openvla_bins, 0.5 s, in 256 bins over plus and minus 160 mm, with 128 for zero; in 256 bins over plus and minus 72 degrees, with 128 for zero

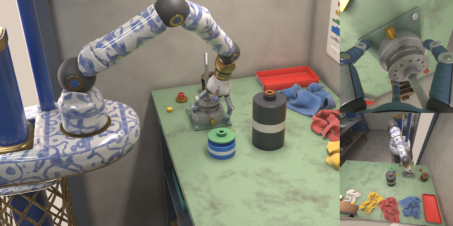R 157 -18 1787, -15 73 66, -71 -55 44, 120, tips 0 -67 147, 59 35 147, -59 34 147. Base. Camera 926, -7 -87 -49

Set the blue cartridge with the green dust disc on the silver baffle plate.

134 103 91 128 128 128 213 128 128 128 128 128 128 128 128 128 128 128 128
